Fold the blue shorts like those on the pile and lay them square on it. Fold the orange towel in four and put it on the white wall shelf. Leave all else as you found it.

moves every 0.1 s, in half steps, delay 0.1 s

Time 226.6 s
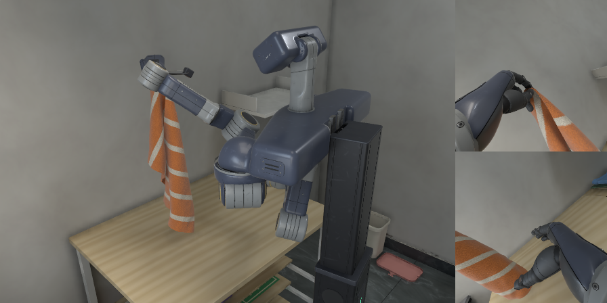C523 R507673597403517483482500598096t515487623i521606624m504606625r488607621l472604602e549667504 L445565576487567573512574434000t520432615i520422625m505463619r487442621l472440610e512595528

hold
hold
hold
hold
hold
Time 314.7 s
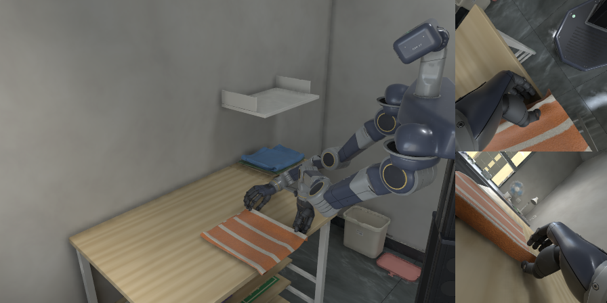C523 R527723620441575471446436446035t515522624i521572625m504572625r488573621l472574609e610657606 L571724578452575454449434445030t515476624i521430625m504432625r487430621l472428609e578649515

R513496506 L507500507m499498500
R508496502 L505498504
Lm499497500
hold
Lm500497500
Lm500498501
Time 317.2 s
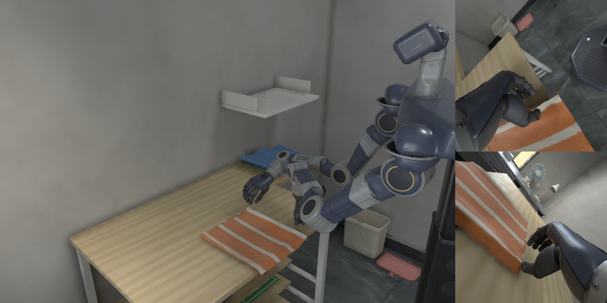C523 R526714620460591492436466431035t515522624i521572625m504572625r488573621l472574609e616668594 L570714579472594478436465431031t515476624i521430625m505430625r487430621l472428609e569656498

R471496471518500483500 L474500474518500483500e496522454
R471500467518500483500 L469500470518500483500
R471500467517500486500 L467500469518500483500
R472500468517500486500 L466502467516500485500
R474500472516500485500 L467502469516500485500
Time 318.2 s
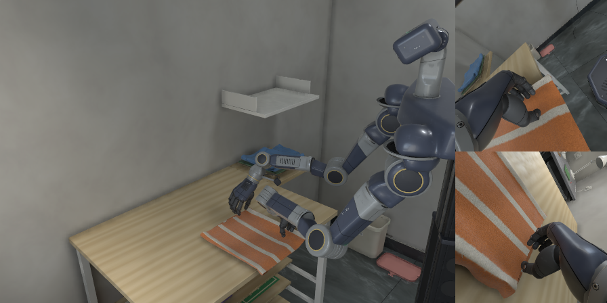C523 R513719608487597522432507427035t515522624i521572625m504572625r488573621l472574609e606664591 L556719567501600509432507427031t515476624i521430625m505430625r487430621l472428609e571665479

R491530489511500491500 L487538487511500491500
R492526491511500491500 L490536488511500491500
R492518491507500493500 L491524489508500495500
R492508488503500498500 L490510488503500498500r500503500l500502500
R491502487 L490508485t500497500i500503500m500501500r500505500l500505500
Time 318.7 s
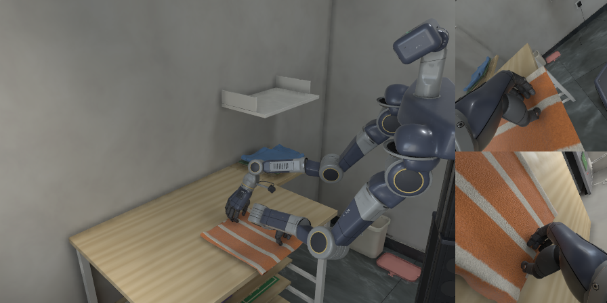C523 R511725606494596529433517428034t515522624i521570625m504572625r488573621l472574609e601661590 L552725564508598517433518428027t515472623i521430625m505430625r487430621l472429609e572665479

R490502485i500503501 L488506486t500494499i500505499m500503499
R488502486 L487504484t501494499i500506499r500503500
R488500486i500504501 L487504484t500499500r500503500l500503500
R489500483i500505501 L489502483t500504502i500501500
R490500485i500506501 L489500483t499507502r500503500l500502500
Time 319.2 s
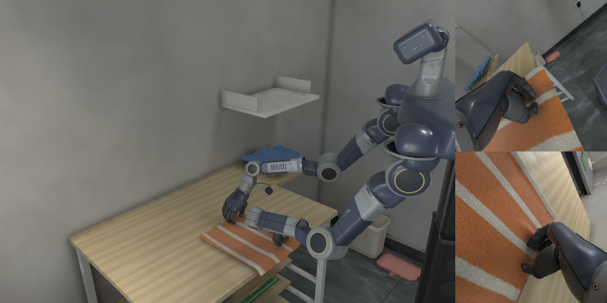C523 R507725603493596529433517428034t515522625i521569625m504572625r488573621l472574609e599659589 L549726561508598517433518428013t516463621i521436624m505433624r487436621l472435609e571665478

R490500485 L489500483m500501501l500502500
R490502485i500506501 L487502484t500507502
R490500485 L488502486t500507502i500499501
R490500485i501506501 L487502484
R492502488i501506501 L491502487r500501500
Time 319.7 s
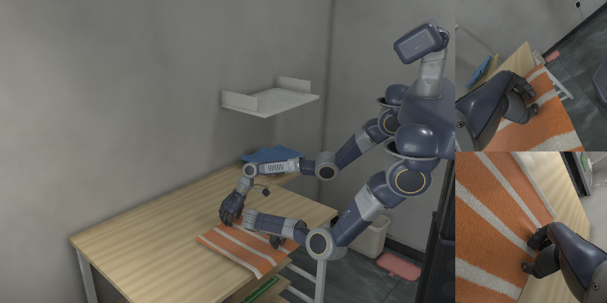C523 R504725600493595529433517428035t515522625i521571625m504572625r488573621l472574609e596657588 L546726558508598517433518428016t515465622i521434625m505434625r487438621l472437609e570665477

L496502491i500501500l500501500
hold
hold
Lr500501500
hold
Le509502513
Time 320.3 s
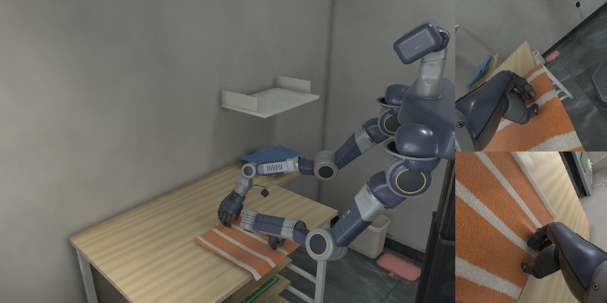C523 R503725599493596529433517428035t515522625i521572625m504572625r488573621l472574609e595656587 L545726557508598517433518428016t515466622i521435625m505434625r488440621l472438609e570665477

Le517508522
Lm499501500e521510525
Le519508526
Ri500506501 Le519506526
Le518506527
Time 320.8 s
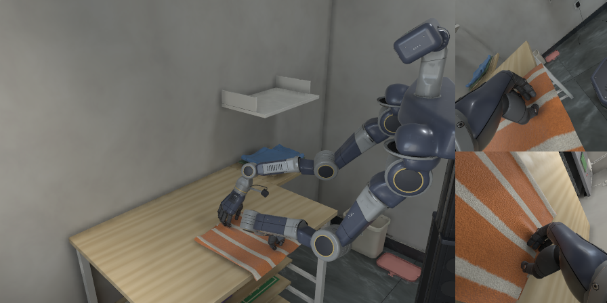C523 R503725599493596529433517428035t515522625i521572625m504572625r488573621l472574609e595656587 L545726557508598517433518428016t515466622i521435625m504434625r488440621l472438609e576667482

Le516504525
Le515502526
Lt500505502e516502528
Le516500528
Le513498527
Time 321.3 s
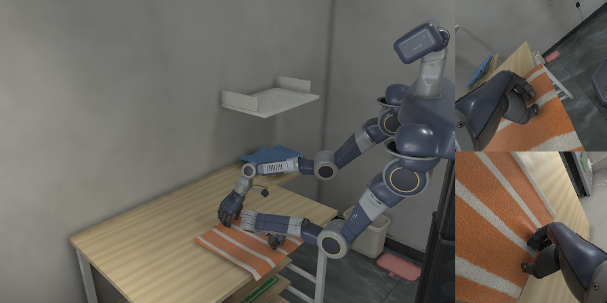C523 R503725599493596529433517428036t515522625i521572626m504572625r488573621l472574609e595656587 L545726557508598517433518428016t515466623i521435625m504435625r488440621l472438609e581668489

Ri501505501 L501504497m500501500r500501500l500501500e511496528
Rt500493500i501512500m500507500r500507500l500507500 L501494497t500506501i500499500m500499500r500499501l500499501e512498521
R502498499t500484500i501523499m500516500r500514500l500516500 L502474492t500515502i500490501m500491501r500488502l500491502e510502508
R503496498499498503500t500482500i501530497m500518500r500516500l501515499 L501456487t500524502i500480501m500483501r500480501l499477501e507504500
R503494498i500527497r500513500 L498444487t500524501i500478500m501483501r500477500l500474499
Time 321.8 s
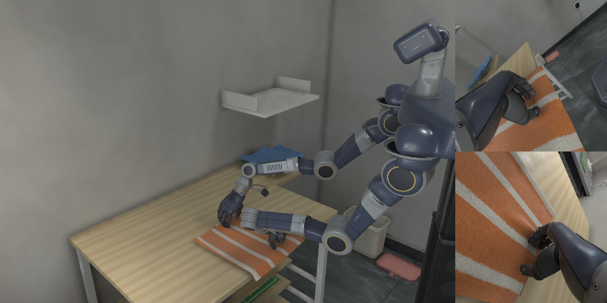C523 R503724599492596529433516427063t515509625i521589625m504585625r488585622l472589609e596657587 L545721556508598517433518428037t515479625i521426626m504427626r487430623l471428611e585669492

R505494497499498503500i500518497l500504498 L502446484m500484499r500484499l501483498
R503490498501498504500i500508498l499505498 L503452483500496500500i500493499m500490499r500488499l502494498
R503490498t500499500i500501499 L502458482504490499500t500503499l501497499
R503488498501498504500i500496501 L504462481507484500500
R503488498i500490502 L503466479510480501500
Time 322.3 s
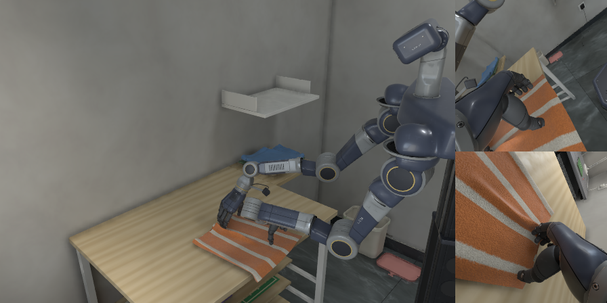C523 R503722599489595528434514426080t515503625i521604623m504591625r488591622l473589609e598659587 L545708552507598520438520424069t515495624i521411626m504411625r487411622l472409609e589671489

R502488499501498504500i500488503 L505466478510476501500
R502488499501498504500i500490502 L505466478510474501500
R503488498499496506500 L506466477512474500500
R501488497499496506500 L506466477513474501500
R502490496499498506500 L505466475513474501500
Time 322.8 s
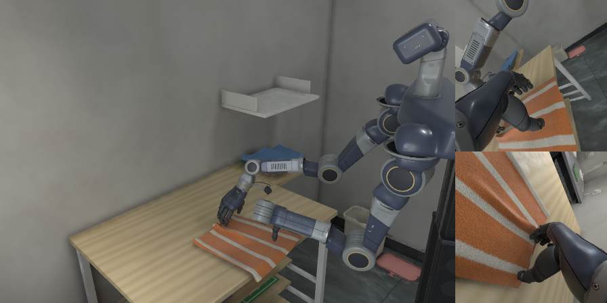C523 R503719599484595528435511424074t515503625i521591626m504591625r488591622l473589609e600660587 L546699546500595531458528414070t515495624i521411626m504410625r487411622l472409609e599676481

R502492496501498504500 L507468474513474501500
R501494497501496504500 L509468473513472501500
R501494497499496506500 L509468473513470501500
R502494499499498506500 L509468473513470501500
R501496497499498506500 L509470473514470500500
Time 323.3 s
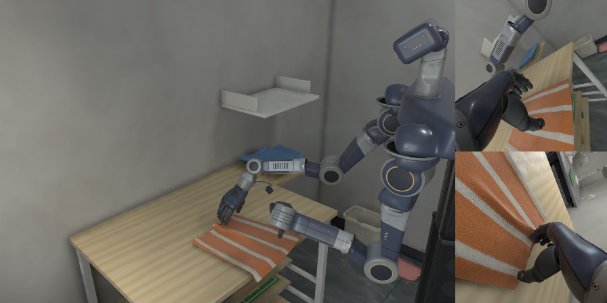C523 R503718598479594527437508423074t515503625i521591626m504591625r488591622l473589609e601662587 L547690539489591541482538409070t515495624i521411626m504410625r487411622l472409609e612679471

R501498497499498506500 L510472472514470500500
R498500497499496506500 L509474470513472501500
R496498498499496506500 L510474472513472501500
R495498496499498506500 L510476472513470501500
R492500496499498506500 L512478471513470501500
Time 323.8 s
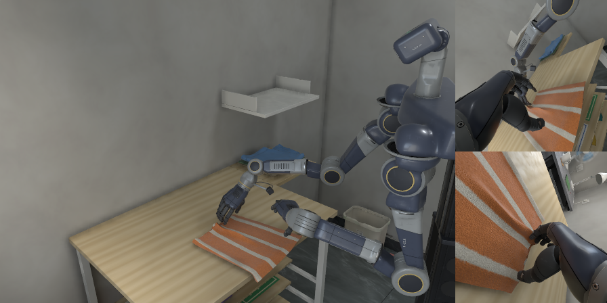C523 R501718597473593525439503421074t515503625i521591626m504591625r488591622l473589609e602662587 L549682532476585547507550413070t515495624i521411626m504410625r487411622l472409609e626677458

R491500494499496506500 L512478471514470500500
R489496495499496506500 L512480471516470502500
R489498495498498504500 L513484472513472501500
R487498494499498506500 L513484472513472501500
R487500494499496506500 L511486473513472501500
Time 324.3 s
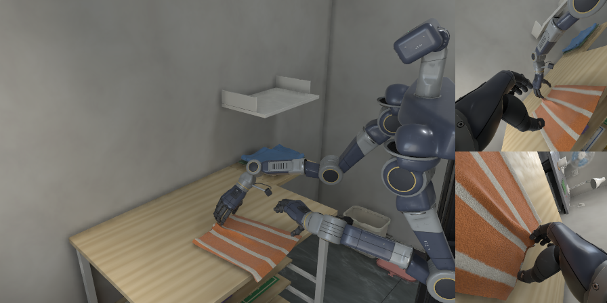C523 R498718596468592523441500419074t515503625i521591626m504591625r488591622l473589609e600661587 L551677524462579549529560426070t515495624i521411626m504410625r487411622l472409609e643670445

R486500493499496506500 L511488473511472502500e549464465
R484500494498498504500 L512490475511474502500
R484498494498498504500 L512490475511476502500
R485498495499498506500 L512492475511476502500
R487500494499498506500 L513494477512476500500
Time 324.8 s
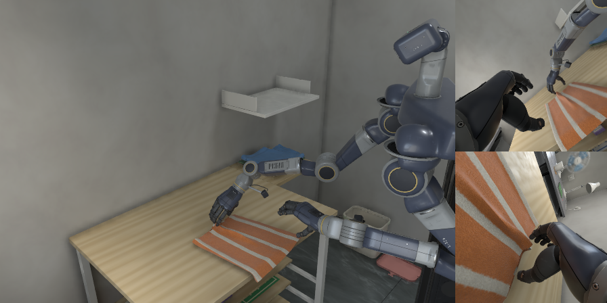C523 R493718595464591520443496418074t515503625i521591626m504591625r488591622l473589609e596657587 L553674517449573546544568442070t515495624i521411626m504410625r487411622l472409609e655659437

R487500494498498504500 L513494480510478501500
R487498494499498503500 L511496481508480502500
R487498494499498503500 L510500479508480502500
R487500494499498503500 L509500477507480500500e446470414
R488500496499498503500 L510500479507482500500e468478452
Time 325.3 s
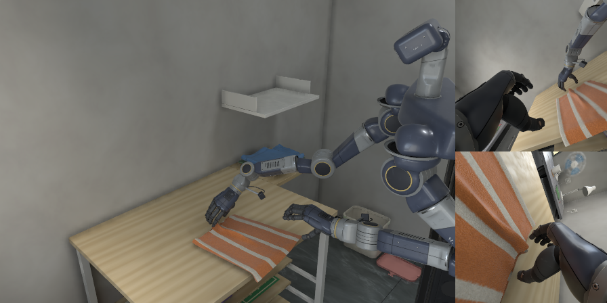C523 R488718593461590519445493417074t515503625i521591626m504591625r488591622l473589609e591653587 L556673512441569541554572457070t515495624i521411626m504410625r487411622l472409609e650650420

R491500497498498504500 L511500483507484500500e491484479
R494498499 L510498489506488501500e499490491
Le501498497
hold
hold
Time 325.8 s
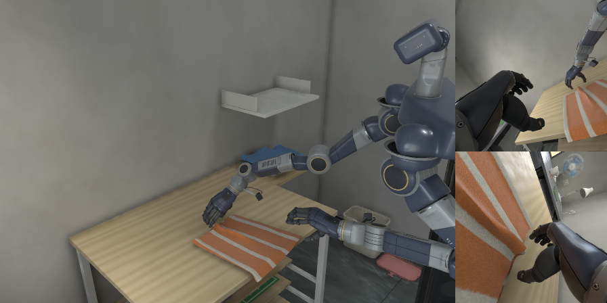C523 R486718593459590517446491416074t515503625i521591626m504591625r488591622l473589609e588650587 L557673509437567539558574465070t515495624i521411626m504410625r487411622l472409609e649647416

hold
hold
hold
R506498501 L504500502
hold
hold
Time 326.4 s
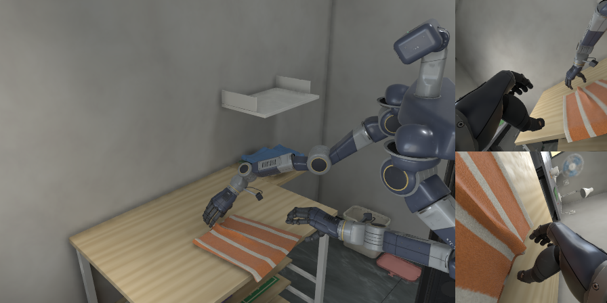C523 R487719593459590517446492416074t515503625i521591626m504591625r488591622l473589609e589650587 L557673509437567539558574465070t515495624i521411626m504410625r487411622l472409609e649647417

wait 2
L503502501
Re507516503 L503508501e500510500
Re509526503 L502514499e501516502
R504498499e508530502 L502518499e504520502
Re508530502 L503520498e501522502
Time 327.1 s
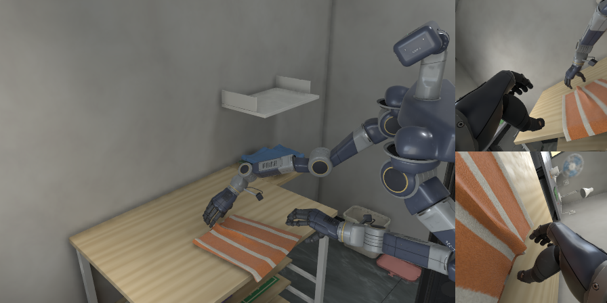C523 R487719593459590517446492416074t515503625i521591626m504591625r488591622l473589609e590655587 L557675509437567539558574465070t515495624i521411626m504410625r487411622l472409609e649650417

Re508534502 L504526499e501528502
Re507538503 L503530501e501532502
R500496500e505540504 L503534501e501536502
Re505542504 L502536499e501540502
Re505542504 L502538499e501542504
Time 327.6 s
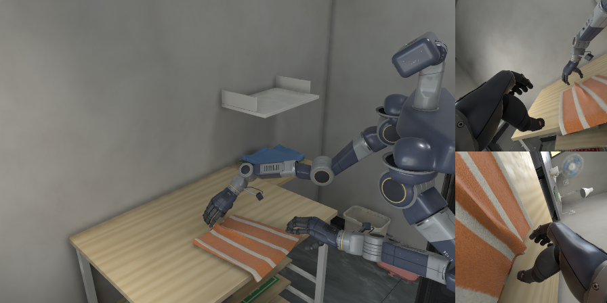C523 R487718593459590518446492416074t515503625i521591626m504591625r488591622l473589609e593666588 L557684509437567539558574465070t515495624i521411626m504410625r487411622l472409609e649659416

Re503542505 L502540499e501542502
Re502542503 L503542501e501544502
Re501542504 L503542501e501544502
Re499540506 L502542499e501544502
Re498538504 L502542499e501544502
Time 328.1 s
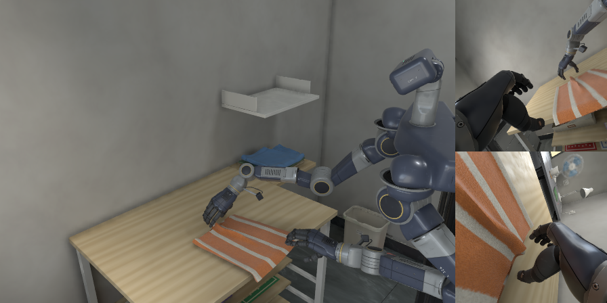C523 R487718593459590518446492416074t515503625i521591626m504591625r488591622l473589609e593677589 L557695509437567539558574465070t515495624i521411626m504410625r487411622l472409609e649671417

Re497536502 L503542501e501544502
Re496534505 L503540501e501542502
Re496532505 L502538499e501540502
R502498499e496530505 L502536499e501538502
Re495526503 L502534499e501534502
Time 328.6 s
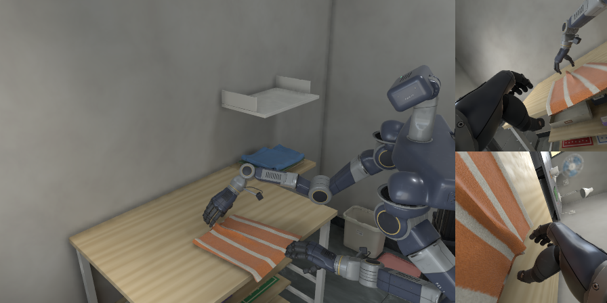C523 R487718593459590517446492417074t515503625i521591626m504591625r488591622l473589609e592687590 L557707509437567539558574465070t515495624i521411626m504410625r487411622l472409609e649682417

Re495522503 L503530501e501530502
Re497520502 L503526501e499528503
R503500501e497516502 L502520499e500524500
Re497512502 L502516499e500518500
L503512501e501512502
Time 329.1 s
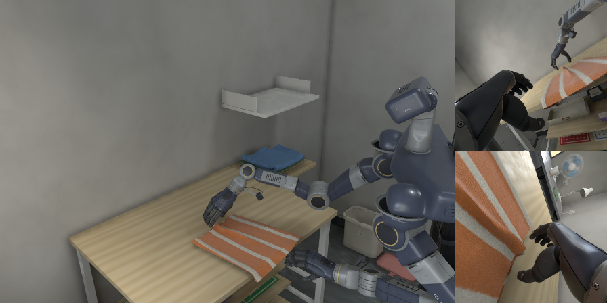C523 R487718593459590517446492416074t515503625i521591626m504591625r488591622l473589609e591692591 L557714509437567539558574465070t515495624i521411626m504410625r487411622l472409609e649689417

L503508501e501508502
Le500504500
hold
hold
R501500497500498500500t500504500i500496500m500495500r500495500l499498500
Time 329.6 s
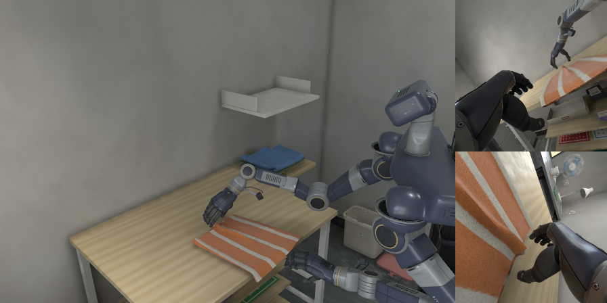C523 R487718593459590517446492416074t515503625i521591626m504591625r488591622l473589609e591693591 L557715509437567539558574465070t515495624i521411626m504410625r487411622l472409609e649690417

R497500495499498498500
R496502493497496495500i500496500m500495500r500495500
R496504493497496495500t501500500i500501500m499500500
R496504493495496496500t501508500i500496500m500498500
R496508493494496494500t500502500i500498500m500499500
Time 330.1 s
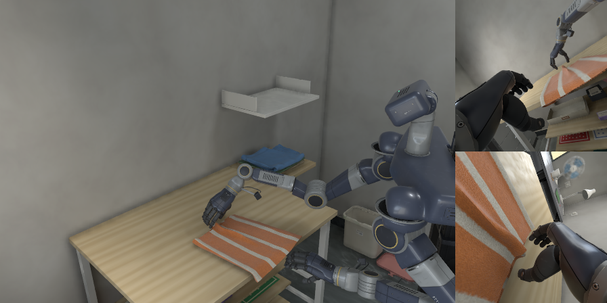C523 R485719591462592514448491415065t515507625i521588626m504586625r488586622l473584611e588689591 L557715509437567539558574465070t515495624i521411626m504410625r487411622l472409609e649690417

R495510496496494493500t500508500i500496500m500497500
R498512497496494493500t500498500i500499500m500499500
R499512498494496494500l501499500
R500512500494496494500t500497500m500501500l500504499
R502514499l501500500
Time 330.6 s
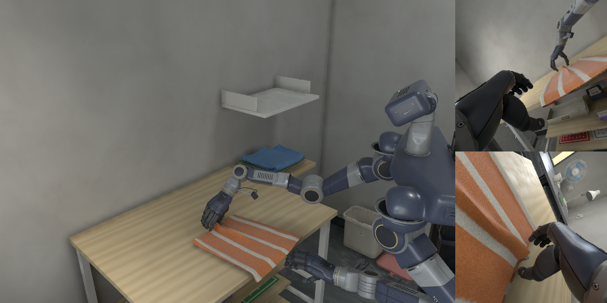C523 R484723590467594507452490413061t515509625i521584626m504584625r488586622l474582611e584683592 L557715509437567539558574465070t515495624i521411626m504410625r487411622l472409609e649690417

R502516499l499506498
R503520501l499501499
R503516501l499500499
R503510501l499503499
R503510501i500501500
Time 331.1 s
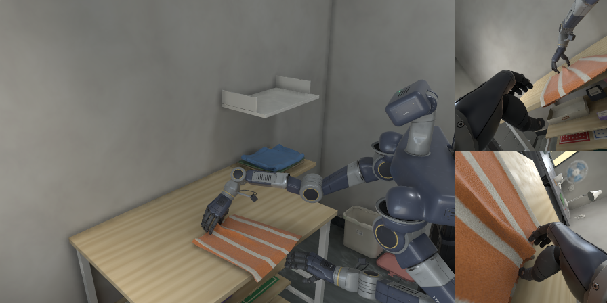C523 R484726590467594507452490413061t514509625i521584626m504585625r488586622l474582611e584683591 L557715509437567539558574465070t515495624i521411626m504410625r487411622l472409609e649690417

hold
hold
R502512499504500495500
R502514499508500495500
R502514499507500496500t501499500
R503512501
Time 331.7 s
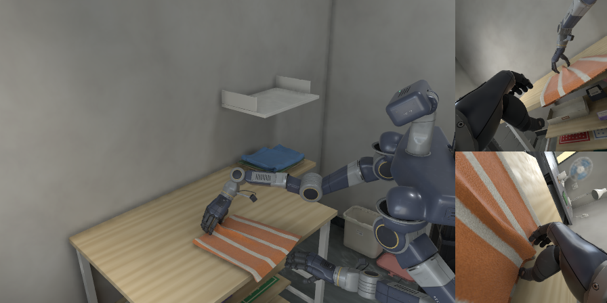C523 R484726590469595511451495413061t514509625i521584625m504585625r488586622l473583611e583682591 L557715509437567539558574465070t515495624i521411626m504410625r487411622l472409609e649690417

hold
hold
R505512504502502499500t501491500i500511500m500509500r500508500l500507498
R508512504502506499500t502480499i501522499m500517500r500516500l499518493
R509512506501506497500t502473496i501527496m500520500r500520500l499516494
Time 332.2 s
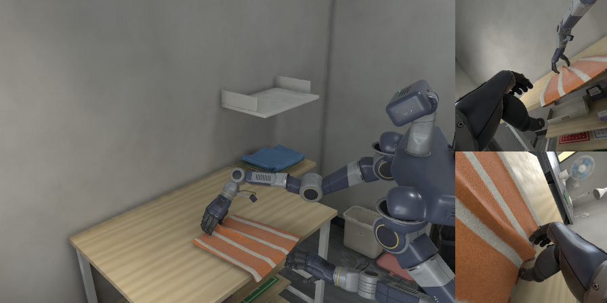C523 R484726590470595512450495414077t514501625i520593626m504593626r488593622l473589609e584683591 L557715509437567539558574465070t515495624i521411626m504410625r487411622l472409609e649690417

R509512506501506497500t503476494i502522494
R509510506t504484493i501512494l499507496
R509508506502504499500t504489495i501506497l499506497
R510506508502506499500t503494497i501502499
R510506508t505498499i501500499
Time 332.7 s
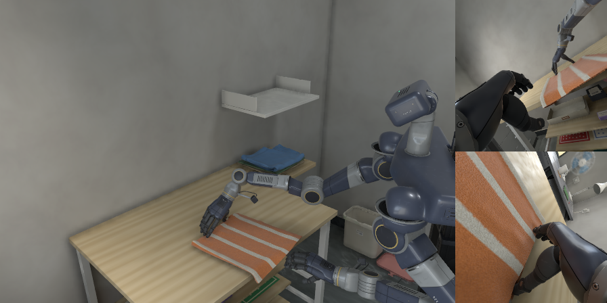C523 R486727591471595514446496416096t516478618i521613621m504606625r488607622l472603603e585686591 L557715509437567539558574465070t515495624i521411626m504410625r487411622l472409609e649690417

R509506506502504499500t505502501i501499500
R509504506501504497500t505504502i501497501
R508506504501504497500t504506502i501496501
R504506502502504499500t503507503i501496502
R502508499502504499500t500509503i501496502
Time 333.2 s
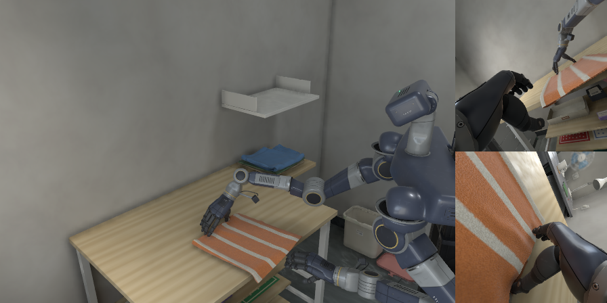C523 R487727592472595515443496418096t519482620i521609623m504606625r488607622l472605602e587687591 L557715509437567539558574465070t515495624i521411626m504410625r487411622l472409609e649690417

R501510497t499510503i500496501
R499510498502504499500t499511503
Rt500510503i500495502
Rt501508502
Rt501506502i500494502
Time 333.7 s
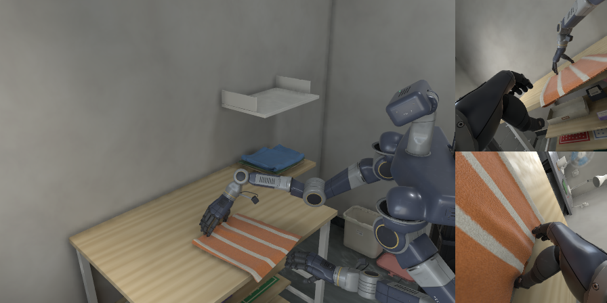C523 R486727592472595516442497419096t516490623i522608623m504606625r488607622l472605602e586687591 L557715509437567539558574465070t515495624i521411626m504410625r487411622l472409609e649690417

Rt501504501
Rt501502500i499494501
Rt501501500
Rt501501499i499493502
Rt502501500i500491503
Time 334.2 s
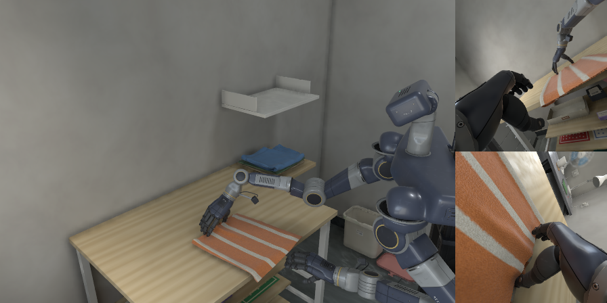C523 R486727592472595516442497419096t516490623i521607623m504606625r488607622l472605602e586687591 L557715509437567539558574465070t515495624i521411626m504410625r487411622l472409609e649690417

Ri500489503
Ri500488503
R504510502t503502500i500487503
Ri500488503
Rt502503501i500489503
Rt502502501
hold
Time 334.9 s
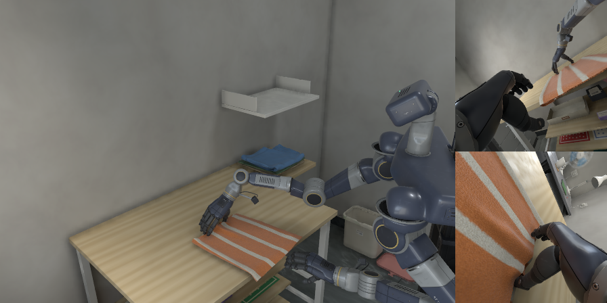C523 R486727591472595516442496419096t517491623i520600626m504606625r488607622l472605602e586687590 L557715509437567539558574465070t515495624i521411626m504410625r487411622l472409609e649690417

Ri501491502
hold
Rt501501500
hold
hold
hold
Rt501502501i502491502
hold
hold
Rt501501500
hold
Rt500501500
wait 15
Rt500501500
hold
hold
hold
Rt500501500
hold
hold
Rt500501500
hold
hold
hold
R505512504502500496500
hold
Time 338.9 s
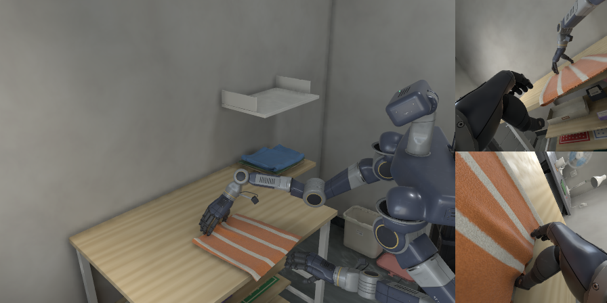C523 R486727591471595515442495419096t516491622i521600626m504606625r488607622l472605602e587687591 L557715509437567539558574465070t515495624i521411626m504410625r487411622l472409609e649690417

hold
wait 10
R505510504501500497500
R505508504499500498500
R507506503498500501500
R507504503497500502500
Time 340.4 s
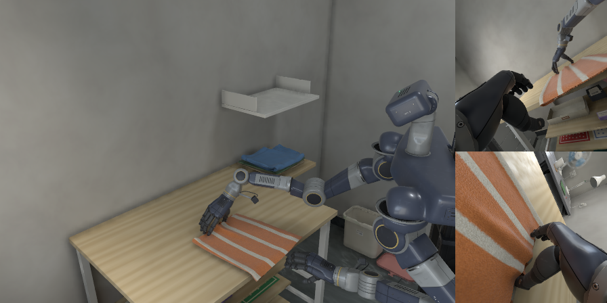C523 R486727592471595514442494419096t516492622i521598626m504606625r488607622l472605602e587688591 L557715509437567539558574465070t515495624i521411626m504410625r487411622l472409609e649690417

R505502504497500502500
R505500504495500503500i501496501
R508500504493500504500i500498500
R508500504493500504500i500500499
R508500504493500504500i499502499
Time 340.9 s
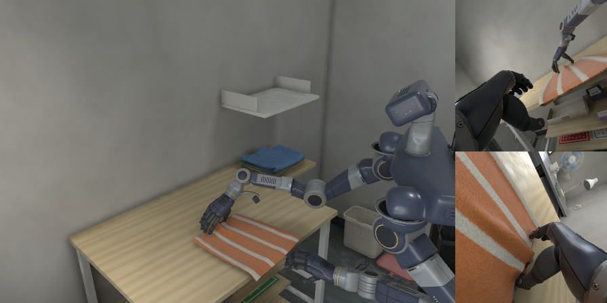C523 R486726592468594509442488419092t515493622i522593627m504606625r488607622l472605602e589690591 L557715509437567539558574465070t515495624i521411626m504410625r487411622l472409609e649690417

R508500504493500504500i499508499
R511502505495500503500i499510499
R514502507497500502500t502499500i500509498
R518504510
R520504513t504498500i500503499
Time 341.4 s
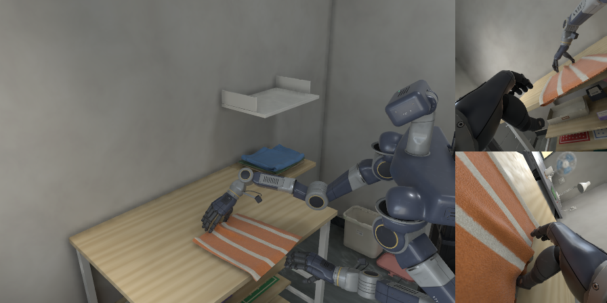C523 R488725593465593506443483420096t514493623i521604625m504606625r488607622l472605602e591693592 L557715509437567539558574465070t515495624i521411626m504410625r487411622l472409609e649690417

R520504513
R519504511
Rt505498500
R507504503
R504504502
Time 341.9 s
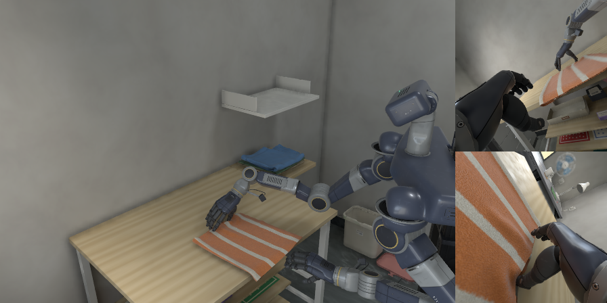C523 R492725595465593506443483420096t515493623i521604625m504606625r488607622l472605602e593695592 L557715509437567539558574465070t515495624i521411626m504410625r487411622l472409609e649690417

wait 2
R506498501497500499500
R508488502496500501500
R511476502t503499500
R511468502497502502500t500499500
R510466501497500502500t497497501
